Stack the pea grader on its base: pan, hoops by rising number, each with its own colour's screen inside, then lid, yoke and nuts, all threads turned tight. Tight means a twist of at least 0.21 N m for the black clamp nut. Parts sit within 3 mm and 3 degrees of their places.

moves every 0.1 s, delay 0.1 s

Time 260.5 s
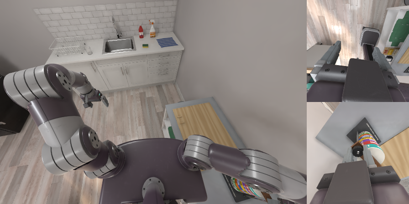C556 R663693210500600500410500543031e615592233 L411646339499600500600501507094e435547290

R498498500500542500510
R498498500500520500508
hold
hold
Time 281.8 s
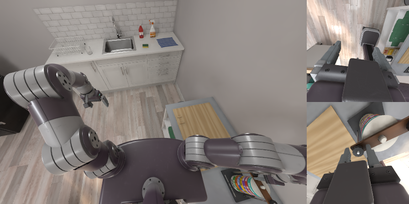C556 R656693244500600500489500401046e614582253 L411647339499600500600501507094e436547290

hold
R499498500500500500500
hold
R499499500
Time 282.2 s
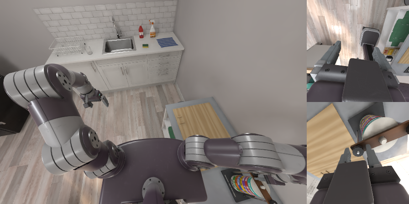C556 R656693244500600500492500400046e614582253 L411647339499600500600501507094e436547290

R499499500500500500460
R499499500500500499460
R499499500500500499460
R499499500500500500490
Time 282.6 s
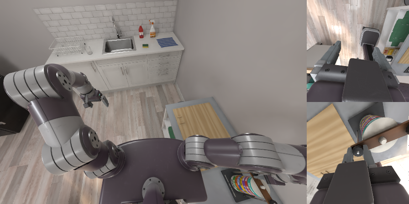C556 R656693244500600499493499400031e614582253 L411647339499600500600501507094e436547290

R499499500500511500490
R499499500501529500490
R499499500501542500500
R499499500500547500500
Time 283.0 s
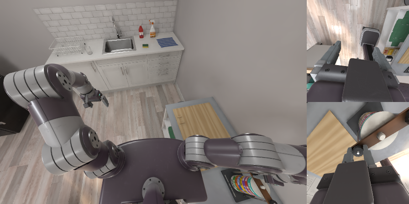C556 R656693244500600500465500406031e614582253 L411647339499600500600501507094e436547290

R499499501500547500500
R499499501500548500500
R499499501500548500500
R499499501500548499500
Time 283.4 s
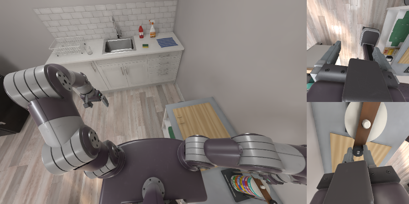C556 R656693244500600500414499449031e614582253 L411647339499600500600501507094e436547290

R500499501500548499500
R500499500501548500500
R500499500501537499500
R500499500500520499500
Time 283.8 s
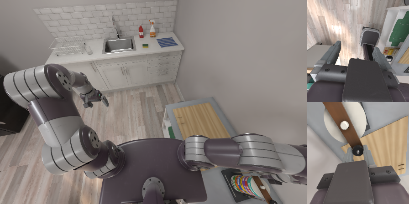C556 R656693244500600500401500515032e614582252 L411647339499600500600501507094e436547290

hold
hold
R500499500500522500500
R500499500500544500500
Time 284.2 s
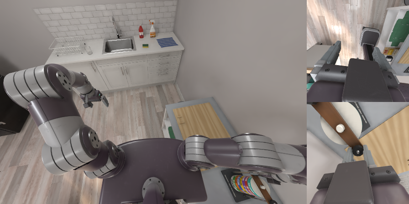C556 R656693244500600500404500528031e614582253 L411647339499600500600501507094e436547290

R499499500500553499500
R499499500500550499500
R499499500500532500500
R499499500500512500500
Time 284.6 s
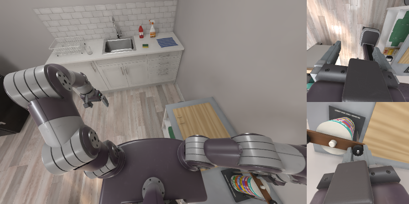C556 R656693244500600500445500583032e614582253 L411647339499600500600501507094e436547290

hold
hold
R499499500500517500500
R499499500500531500500
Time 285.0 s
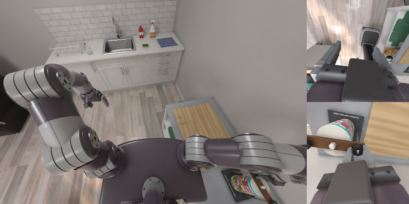C556 R656693244500600500451500587030e614582253 L411647339499600500600501507094e436547290

R499499500500523500500
R498499499500510500500
hold
R498499500
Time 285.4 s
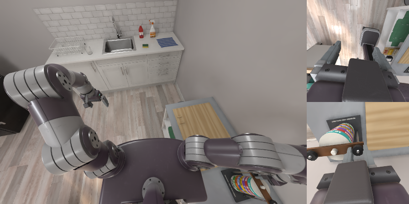C556 R657693244500600500476500597031e614582253 L411647339499600500600501507094e436547290

R498499500500501500521
hold
hold
hold
